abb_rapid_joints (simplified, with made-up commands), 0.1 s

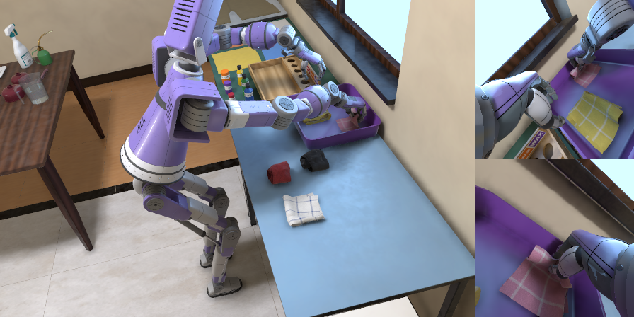R joints 95 -1 -75 34 23 -46 60, 743 -15 809, 19 -1 -98, 98 -9 19, 0, tips 16 42 123, 21 55 127, 4 52 124, -13 47 122. L joints 104 48 -78 85 76 -52 7, 635 193 929, 3 -2 -100, -87 50 -4, 39, tips 15 -20 125, 21 -74 125, 4 -74 126, -13 -75 122. Torso joints 406. Base. Camera -13 -1253 1876, 13 74 -66, 95 -28 -13
T_ROB_R: MoveAbsJ [94.6,-1.4,-75.4,33.9,23.5,-46.2,60.3], v10, fine, tool0;
T_ROB_R: g_MoveTo 0.0;
T_ROB_R: Set_thumb [16.3,41.7,123.3];
T_ROB_R: Set_index [21.4,55.0,126.8];
T_ROB_R: Set_middle [4.0,52.1,124.2];
T_ROB_R: Set_ring [-12.9,46.7,121.9];
T_ROB_L: MoveAbsJ [104.3,47.9,-77.5,84.7,76.0,-52.4,7.2], v10, fine, tool0;
T_ROB_L: g_MoveTo 39.1;
T_ROB_L: Set_thumb [15.3,-19.7,124.5];
T_ROB_L: Set_index [21.2,-73.8,125.4];
T_ROB_L: Set_middle [3.9,-73.8,125.5];
T_ROB_L: Set_ring [-12.7,-74.8,121.6];
Set_torso [405.8];
Set_base [0.0,0.0,0.0];

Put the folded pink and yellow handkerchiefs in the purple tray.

T_ROB_R: MoveAbsJ [94.5,-1.3,-75.5,34.1,22.8,-45.9,61.0], v10, fine, tool0;
T_ROB_R: Set_thumb [16.4,51.1,120.0];
T_ROB_R: Set_index [20.4,44.0,122.7];
T_ROB_R: Set_middle [4.7,50.5,123.3];
T_ROB_L: g_MoveTo 39.3;
T_ROB_L: Set_thumb [15.0,-19.9,124.5];
T_ROB_L: Set_index [21.2,-73.9,125.3];
T_ROB_L: Set_middle [3.9,-73.9,125.5];
T_ROB_L: Set_ring [-12.7,-74.3,121.6];
